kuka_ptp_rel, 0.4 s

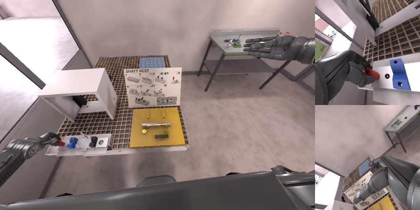R joints -1 67 42 123 -92 64 -85, 457 -344 1455, 48 85 -21, 82 -52 -24, 81, tips 13 -10 103, 18 89 104, 3 90 105, -11 90 102, -24 88 86. L joints -33 63 14 98 38 -43 45, 388 540 993, 0 -1 -100, -87 -49 1, 16, tips 13 -22 105, 20 -51 106, 5 -50 105, -8 -36 47, -18 -35 43. Torso joints 936. Base. Camera 127 -7 1600, 61 -6 -79, -10 -99 0

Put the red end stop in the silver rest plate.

R: PTP_REL {A1 0.02, A2 0.07, A3 -0.09, A4 -0.03, A5 -0.01, A6 -0.07, A7 0.02}
L: PTP_REL {A1 0.22, A2 -0.02, A3 -0.23, A4 -0.15, A5 -0.03, A6 0.05, A7 -0.03}
L: GRIP(0.7)
L: SET_thumb({thumb_x -1.1, thumb_y 0.3, thumb_z 0.2})
